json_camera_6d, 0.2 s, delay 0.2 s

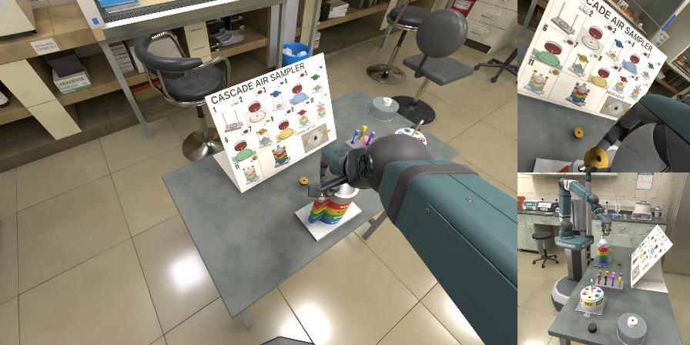R 146 29 516, 0 62 79, -2 -79 61, 11, tips 15 29 124, 15 65 125, 7 44 63. Base. Head 70 52. Camera 1422, 0 -62 -79
{"arm": {"position": [0.146, 0.029, 0.516], "rotation": [-1.000, 0.014, -0.014, -0.020, -0.788, 0.615], "gripper": 0.011, "thumb": [0.015, 0.029, 0.124], "index": [0.015, 0.065, 0.125], "middle": [0.007, 0.044, 0.063]}, "base": [0.000, 0.000, 0.000], "head": [1.221, 0.907]}

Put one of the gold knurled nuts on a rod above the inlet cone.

{"arm": {"position": [0.146, 0.031, 0.518], "rotation": [-1.000, 0.015, -0.016, -0.022, -0.788, 0.615], "gripper": 0.000, "thumb": [0.017, 0.043, 0.120], "index": [0.018, 0.052, 0.121], "middle": [0.007, 0.045, 0.063]}, "base": [0.000, 0.000, 0.000], "head": [1.221, 0.907]}
